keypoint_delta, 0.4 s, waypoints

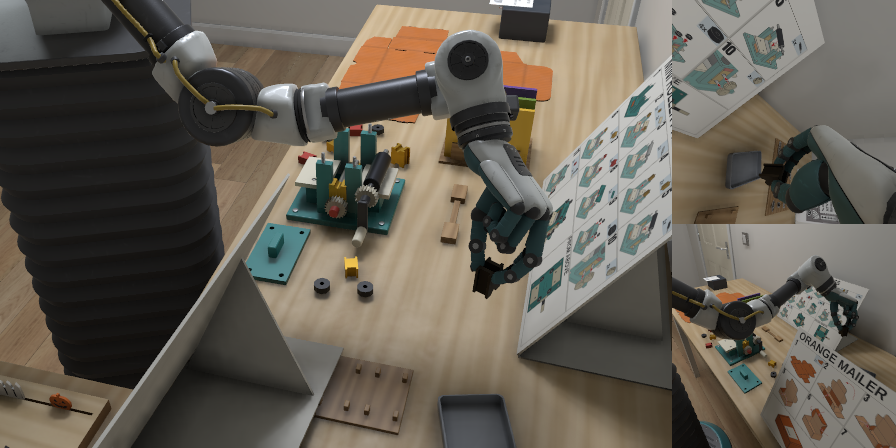R 167 535 612, -33 87 -38, 76 0 -65, 14, tips 15 32 124, 24 61 125, 6 61 125, -10 43 56, -22 42 51. Base. Camera 720, -1 61 79, 100 1 0

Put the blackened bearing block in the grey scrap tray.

R482598430511500491490500509t501517494i499491497m500493497r500500500l500500500 B500500500
